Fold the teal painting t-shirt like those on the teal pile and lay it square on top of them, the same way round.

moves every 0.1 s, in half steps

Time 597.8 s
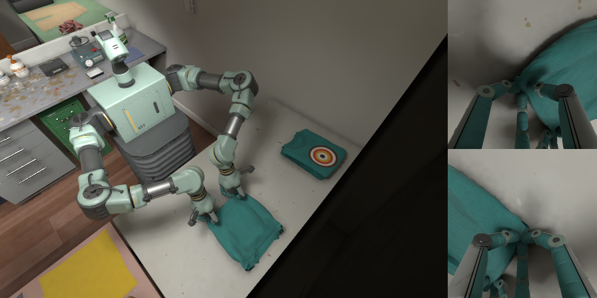C552 R474718336518596481434527570003t500487643i507504641m494504640e397649326 L499718361518596481566474430009t500516643i509494642m492495642e511635434

R502498499497500497500t500496503i507505505m493504505 L499498498495500497500t500497500i497502500m503502500
R500500500497500495500t500494504i510506506m489506506 L502498499495500495500i499501501m501501501
R500500500495500495500i507504504m491505505 Lt500497500i498501500m503502499
R500500500495500495500m493504503 L500498500495500495500t500495499i496502498m505503498
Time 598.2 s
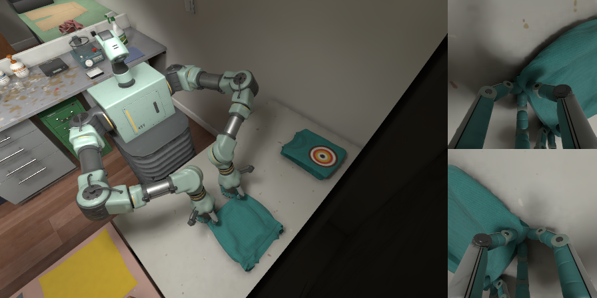C552 R474718336521595478435530570020t500482646i516509646m485509646e397650325 L500718360520596479566470430005t500515644i507495642m493495642e511635434

R500500500495500495500m498501501 L500498500495500495500t500494498i495503497m506504497
R501500498495500495500t500505498i493496497m506496497 L502500499492500494500t500493497i493504496m507505496
R499500498492500494500t500512495i485491492m515491492 L502500499494500493500t500491496i492505495m509506494
R501500498492500492500t500520489i475486483m525485483 L500500500492500492500t500488494i489507493m513508491
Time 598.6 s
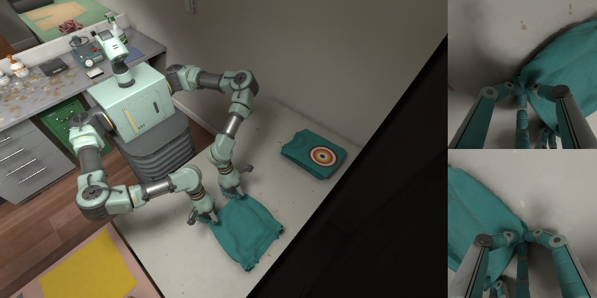C552 R475719335524594475436534568006t500488644i508505643m491506643e396650325 L500718360524594475564466432002t500513644i505496641m494496642e511635435

R500500500492500492500t500525485i472484477m529483476 L500500500492500492500t500485492i486509490m517510488
R500500500491500490500t500523485i473485477m528484476 L500500500489500490500t500479487i479513482m523514480
R498500501489500490500 L500500500489500490500t500477486i477514480m525515478
R498500501487500489500i473484477 L501502502489500488500t500476484i475515478m527516476
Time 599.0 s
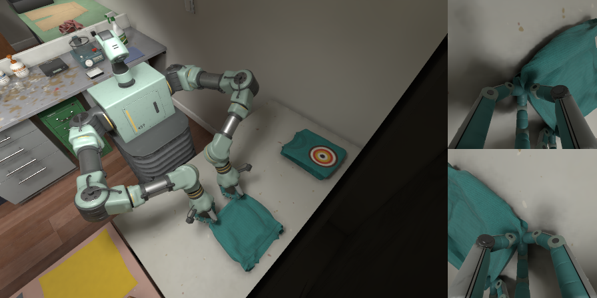C552 R475719335529591470438542566002t500490643i507505642m493505642e395651325 L500719360529591469562458434000t500512644i504496641m494496642e511635435

R498500501487500489500t500523485 L501500502488500487500
R499502498489500490500m527484476 L502500499489500488500t500476484m527516475
R499502498492500494500 L502500499i475516477
R501500498 L502502499
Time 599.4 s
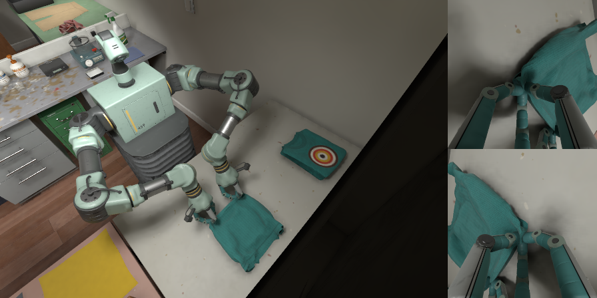C552 R475719334534587464440549563002t500490643i507504642m493504642e394651324 L501719359534587464559451436000t500512644i504496641m494496642e511635435

R502500499500500500500 L502502499
L502500499501500502500
hold
hold
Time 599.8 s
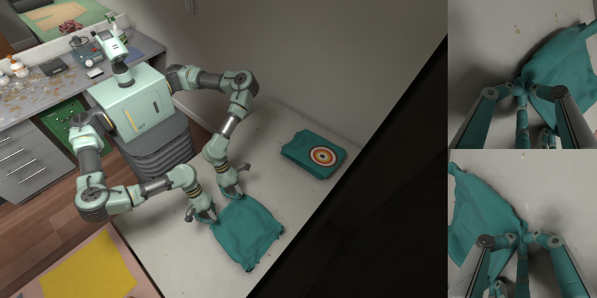C552 R476719334534587465440549563002t500490643i507505642m493504642e395651324 L501719359533587464560451436000t500512644i504496641m494496642e512635435

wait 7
R500492500 L501494502
R500486500 L500486500502500499500
R499478498501500502500 L500478500
R499472498 L500472500502500501500
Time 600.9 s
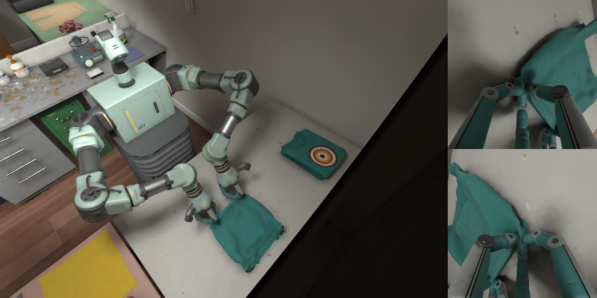C552 R476718334533588465440548563002t500490643i507505642m493504642e395650324 L501717359533587465560452436000t500512644i504496641m494496642e511634435

R501466498502500501500 L500468500
R502464499 L502464499
R502462499502500501500 L501462498501500502500
R501462498 L503460497502500501500
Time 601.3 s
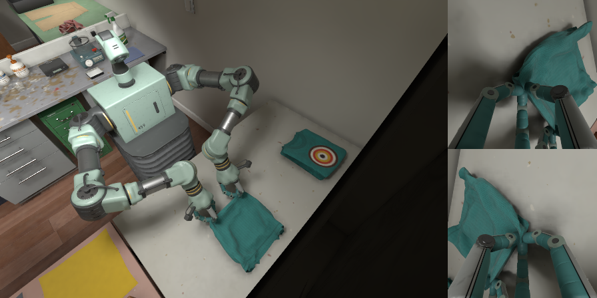C552 R476712334533588466439547564002t500490643i507505642m493504642e394647325 L502712358532588465560453436000t500512644i504496641m494496642e511631436

R503460497502500501500 L503460497
R503460497 L503460497502500501500
R503462497502500501500i473484476 L503460495e492478500
R503462497501500502500 L503462497
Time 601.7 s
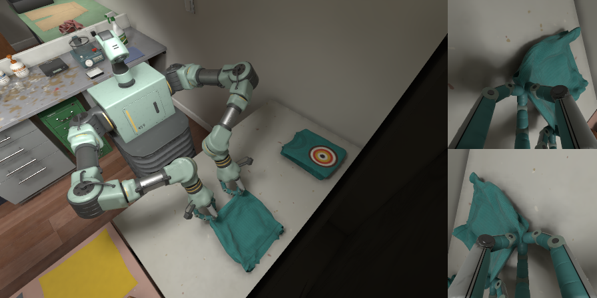C552 R477706333532589467439546565002t500490643i507505642m493504642e394643325 L502706358531589467561454435000t500512644i504496641m494496642e510627437

R503466497501500502500 L505464495502500501500
R503468497501500502500 L503468497
R503472495 L503472497
R503476495 L503476497
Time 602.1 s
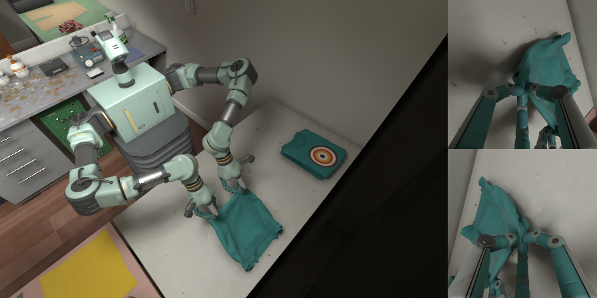C552 R478701332531589468438545565002t500490643i507505642m493504642e394640326 L503701357531590468561456435000t500512644i504496641m494496642e509624438

R501484498 L501482498
R500490500 L500490500
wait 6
L501498502
R498498501
hold
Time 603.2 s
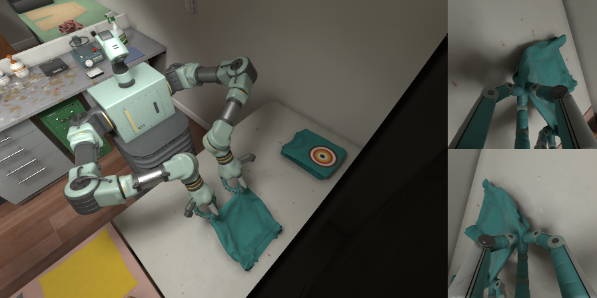C552 R478699332531589468438545565002t500490643i507505642m493504642e395639326 L504699356531590468561456435000t500512644i504496641m494496642e509623438

L499498502
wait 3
R498494501501500502500 L499496502501500502500
L501494502
R500488500 L502490499
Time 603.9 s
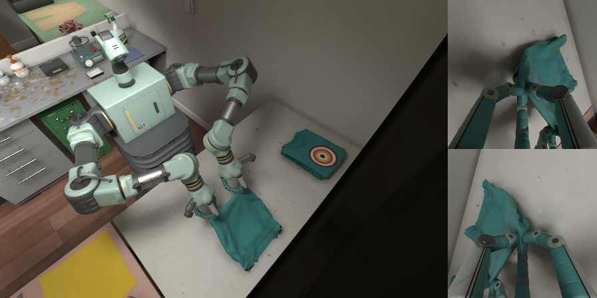C552 R478699331530590468438544565002t500490643i507505642m493505642e395639326 L504699356530590468562456434000t500512644i504496641m494496642e509623438

R502486499502500499500 L502486499
R503480497 L503480497502500499500
R503478495502500501500 L503476497502500501500
R503474495 L503472495
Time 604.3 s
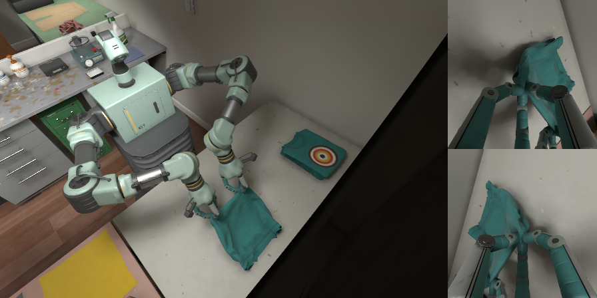C552 R479696331530590469438543565002t500490643i507505642m493505642e395638326 L504696355529590469562457434000t500512644i504496641m494496642e508622438

R505470495503500503500 L505470495503500503500
R505466495503500503500 L507466494
R506462492503500503500 L507462494503500503500
R507460494503500503500 L507460494503500503500
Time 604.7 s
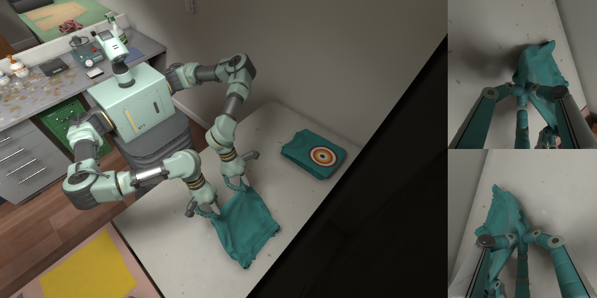C552 R480691329528591471437541566002t500490643i507505642m493505642e395635327 L506691354528591470563459433000t500512644i504496641m494496642e507620438

R507456494503500503500 L507458494503500503500
R507454494505500503500 L507456494505500503500
R504452493505500503500 L505452495505500503500
R505452495505502505500 L505450495505500503500
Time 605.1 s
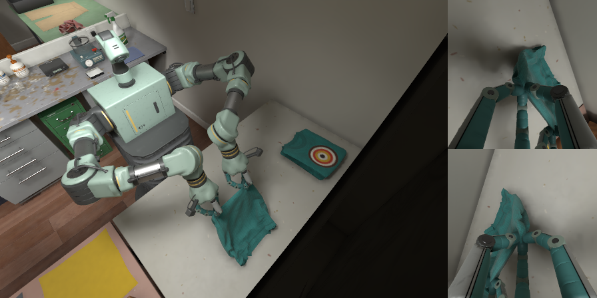C552 R481684328526593473436537567002t500490643i507505642m493505642e397630329 L507683353526593473563463432000t500512644i504496641m494496642e506617437

R503450495503500505500 L505448495505500505500
R503446497503500505500 L503448497505500505500
R501446498503500505500 L503446497505500505500
R500446500505500505500 L500448500505500505500
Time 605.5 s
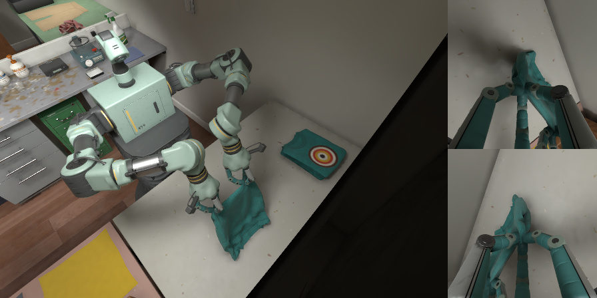C552 R482675327523594475435534568002t500490643i507505642m493505642e398625332 L508675352523594476564467431000t500512644i504496641m494496642e503614436

R498448501505500505500 L500446500
R499448502505500505500 L499448502503500505500
R497448503505500505500 L497448503505500505500
R495448505505500505500 L495450505505500505500
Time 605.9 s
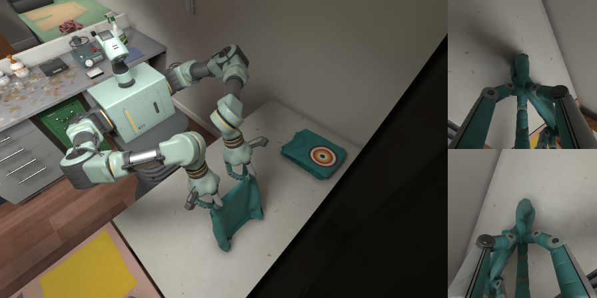C552 R482667327520596479434529569002t500490643i507505642m493505642e400620335 L508667352520596479565471430000t500512644i504496641m494496642e500610436

R493450506505500505500 L495450505505500505500
R491450506505500505500 L494452508505500505500
R492452508 L492452508505500505500
R492454508503500505500 L490454511505500503500
